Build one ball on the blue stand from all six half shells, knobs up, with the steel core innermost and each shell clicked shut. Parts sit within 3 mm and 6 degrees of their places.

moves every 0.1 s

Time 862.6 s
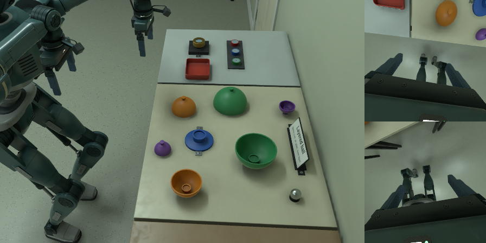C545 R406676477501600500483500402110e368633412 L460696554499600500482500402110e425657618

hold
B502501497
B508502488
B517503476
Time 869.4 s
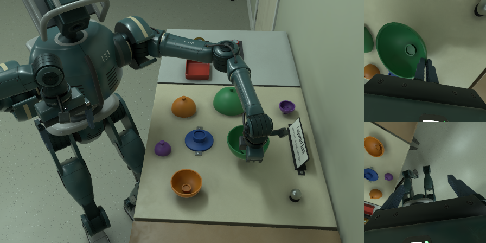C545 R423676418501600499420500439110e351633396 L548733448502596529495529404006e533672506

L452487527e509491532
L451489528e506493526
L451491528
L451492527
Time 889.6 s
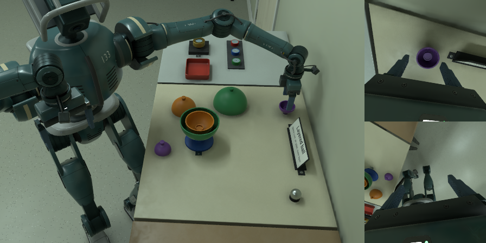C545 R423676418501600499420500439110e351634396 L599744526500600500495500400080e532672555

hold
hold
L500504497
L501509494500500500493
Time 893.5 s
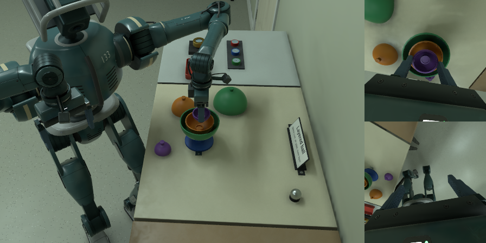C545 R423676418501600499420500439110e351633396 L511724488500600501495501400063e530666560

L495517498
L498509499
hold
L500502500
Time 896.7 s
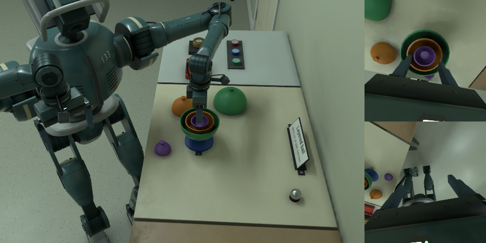C545 R422676418501600499420500440110e351633396 L510723486500600500494500400067e531666559

B510494467
B514490451
B517487440
B519486434
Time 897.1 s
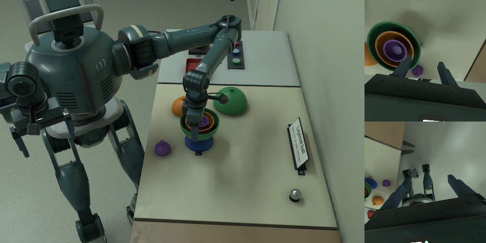C545 R409676409501600499412500453110e337633398 L505723463500600500478500402067e537666535

B520487434
B518488439
B515490449
B510492462
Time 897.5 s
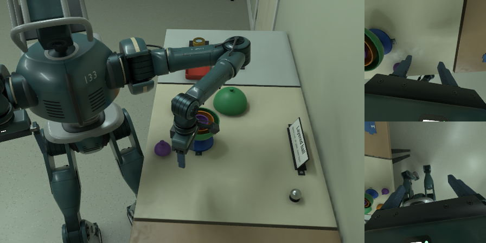C545 R392676400501600499405501469110e318634403 L497723437500600500462501408067e540666501

B505496479
hold
hold
hold
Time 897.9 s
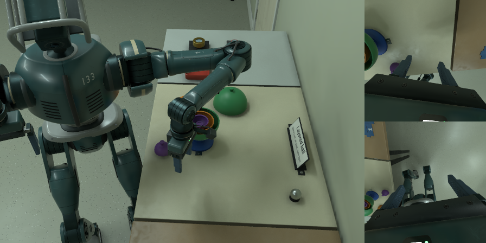C545 R390676400501600499404500471110e315634405 L495723434500600500460500408067e540666494

hold
hold
L511502499500500500487
L523504497500499500500
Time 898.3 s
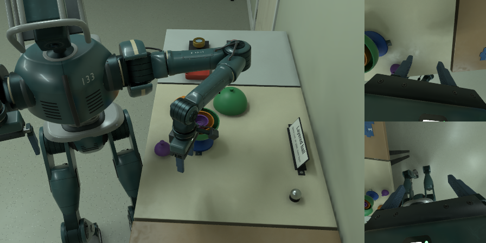C545 R390676400501600499404500471110e315633405 L498724434500600500460500408058e540667495

L536507496500497500500
L546508494500495500500
L552509493500494500500
L555510493500494499500
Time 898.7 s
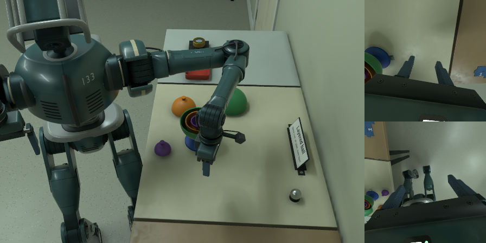C545 R390676400501600499404500471110e315634405 L518727431500600500467500406054e540671503

L555510493500494499500
L555509493500493500500
L555509493500493500500
L555510493500493499500
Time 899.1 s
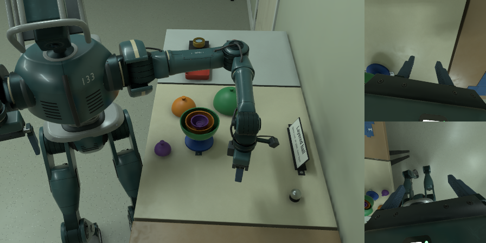C545 R390676400501600499404500471110e315634405 L542731429499600501477500403054e539672504

L554509492500493499500
L554509492500493499500e500493482
L554509491499493499500
L555508491499493499500
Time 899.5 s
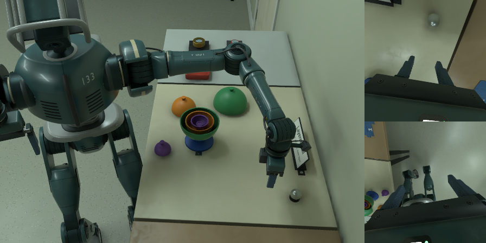C545 R390676400501600499404500471110e315633405 L566736426499600500487500401054e540670497

L553511492500494499500
L550512492500495499500
L538515493500496499500
L524517495
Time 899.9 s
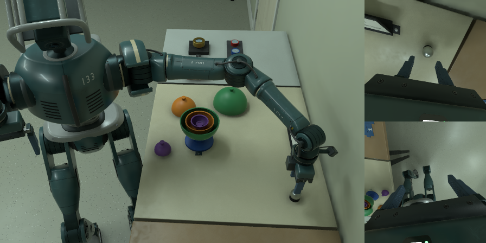C545 R390676400501600499404500471110e315633405 L585742424500600501494501400054e540671482

L512513496499499499500
L504507498
L500503499
L499502499
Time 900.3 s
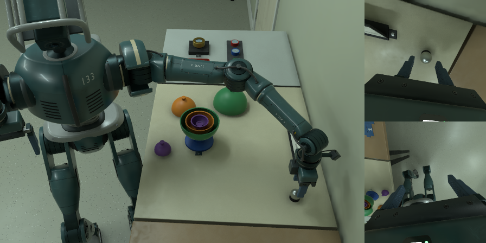C545 R390676400501600499404500471110e315633405 L587745423500600500495500400054e539673478

L500501500
hold
L500500500
hold
L500502500
L499508499
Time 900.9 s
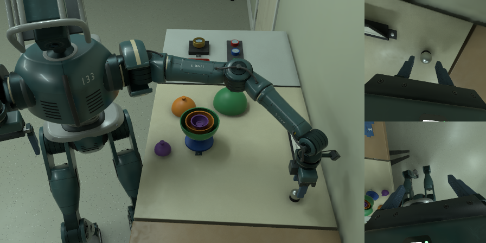C545 R390676400501600499404500471110e315633405 L587745423500600500495500400054e539673478

L499514498500500500492
L500517498
L500516499
L500510500
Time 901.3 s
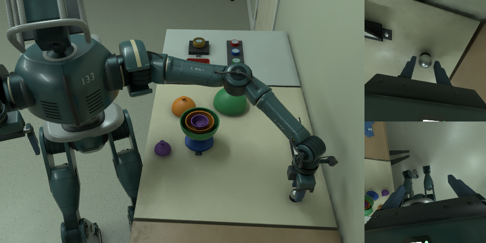C545 R390676400501600499404500471110e315633405 L587752422500600500495500400046e539675476

L500503500
hold
L500500500500500500483
hold
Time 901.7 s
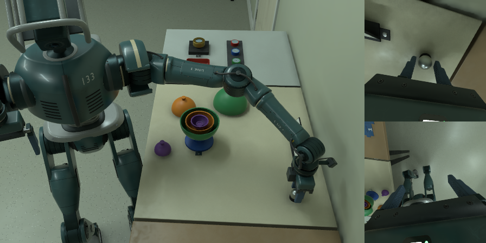C545 R390676400501600499404500471110e315633405 L587753422500600500495500400042e539676476

hold
hold
hold
L500500500500500500493
L500500500500500500504
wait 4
L500500500508500500500
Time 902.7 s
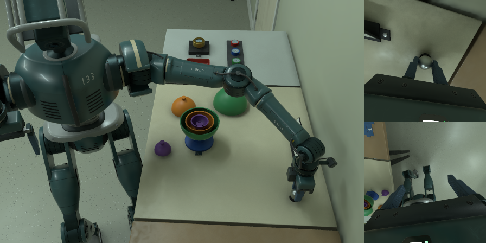C545 R390676400501600499404500471110e315633405 L587753423500600501495501400035e539676476

L500498500515500499500
L499490499511500499500
L498479499503501500500
L493465500499503500500
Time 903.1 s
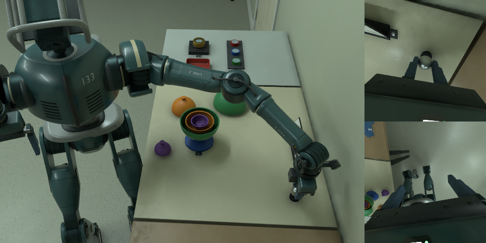C545 R390676400500600499404500471110e315633405 L586747422501599514493514401035e537675468

L484457499498506500500e508475525
L472458497498508501500e506476530
L463463496497509502500e505483530
L456470495497510502500
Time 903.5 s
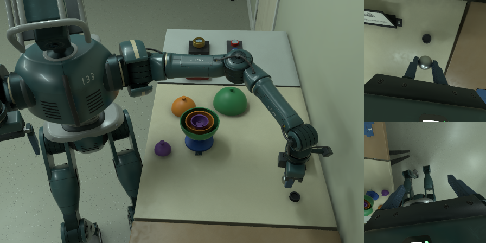C545 R390676400500600499404500471110e315633405 L573730421501600509481509402035e539666481

L452476494497511501500
L449481493497511501500
L447484493497510502500
L446488493497510502500
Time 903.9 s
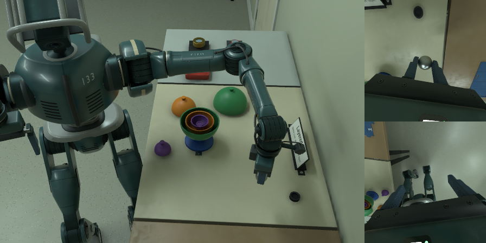C545 R390676400500600499404500471110e315633405 L551722418502600504466505406035e540665489

L446490493497510502500
L447492493497509502500e499494499
L451493494498508502500
L462495496499505501500
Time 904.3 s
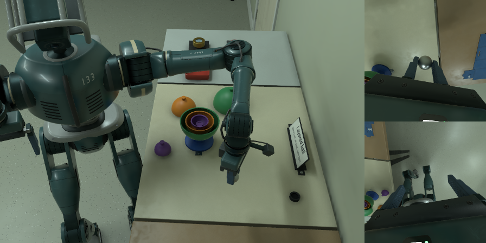C545 R390676400500600499404500471110e315634405 L530718415501600501454501411035e540663490

L474498497499502501500
L486499498
hold
hold
hold
